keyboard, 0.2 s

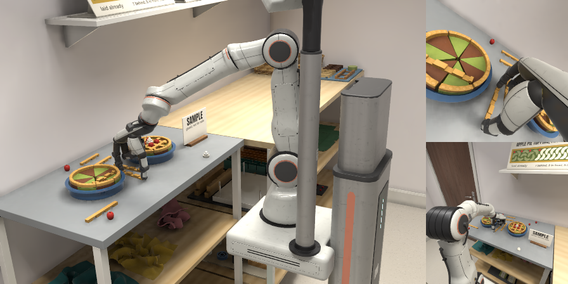R -303 681 1555, 1 100 0, -79 1 62, 63, tips 21 7 177, 21 120 178, 9 62 95, -14 57 85, -30 57 77. Base. Camera 1564, -1 35 94, 100 4 0

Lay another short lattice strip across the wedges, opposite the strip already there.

> d1 r9 s1 x10 middle 0 0 -1 ring -1 1 -1 little 0 1 -1
